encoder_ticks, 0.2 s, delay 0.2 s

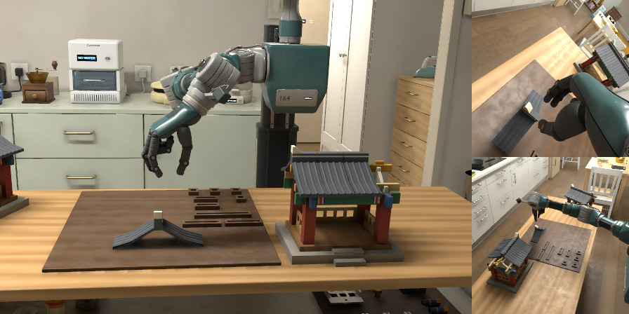R joints 80 35 -62 56 32 -104 86, 686 -382 176, -1 -1 -100, 19 -98 0, 30, tips 15 24 125, 24 69 125, 6 69 125, -10 40 66, -21 39 59. Torso joints 644. Base. Camera 1747 -368 480, -96 11 -25, 11 99 3
2964,2449,1339,2682,2413,859,3022,30,15,24,125,24,69,125,6,69,125,-10,40,66,-21,39,59,644,0,0,2048

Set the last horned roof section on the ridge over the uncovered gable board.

2919,2430,1346,2601,2388,888,3091,30,14,24,125,24,69,125,6,69,125,-10,40,65,-21,39,59,644,0,0,2048
